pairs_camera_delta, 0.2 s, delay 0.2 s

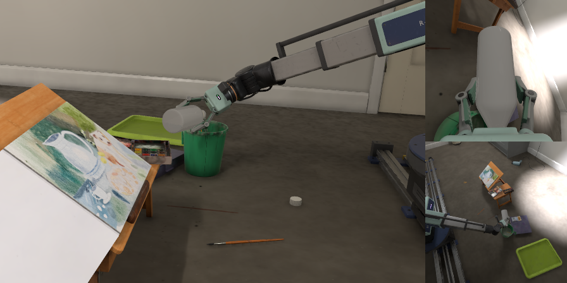R -76 -65 1591, -82 52 -24, -56 -82 13, 67. Base. Camera 614, 7 -95 -30

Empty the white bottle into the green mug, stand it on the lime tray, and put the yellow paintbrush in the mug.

position x=+1 y=-8 z=-1 rotation rx=-5.3 ry=-1.1 rz=+2.3 grip=-11 | base forward=+0 left=+0 turn_left=+0.0
